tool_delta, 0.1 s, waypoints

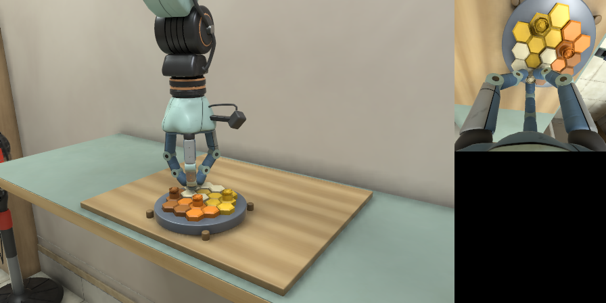R -63 245 622, 1 100 -1, -84 1 -55, 11, tips 0 -13 146, 12 7 146, -13 7 146. Camera 303, 0 30 95, 100 1 0

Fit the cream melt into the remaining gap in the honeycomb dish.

R500500504500500499489t500511494i483492490m516491490
